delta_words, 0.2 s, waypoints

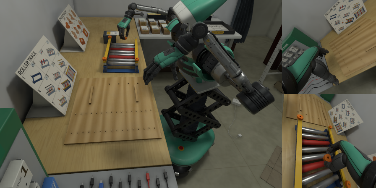R -100 557 1386, -2 100 0, -57 -1 -82, 21, tips 15 28 124, 24 65 125, 6 63 125, -10 42 56, -22 41 51. L 95 408 621, 0 100 0, 99 0 10, 96, tips 15 12 123, 21 -106 124, 4 -106 125, -13 -107 122, -28 -104 102. Base. Camera 710, 3 62 78, 100 -4 0

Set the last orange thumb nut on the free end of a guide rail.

R right 26 away 48 ccw 1 close 15t500513497i499495499m500493497r500500500l501499501 L right 0 B500500500
